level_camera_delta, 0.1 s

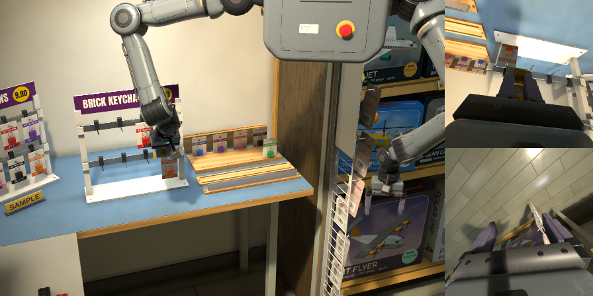R 524 965 1490, 0 100 0, -99 0 17, 94. L -220 804 1638, -19 80 57, -95 0 -31, 23. Base. Camera 992, -1 44 90, 100 1 0

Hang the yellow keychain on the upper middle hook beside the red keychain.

R500500500 L450487484500500500494 B500500500
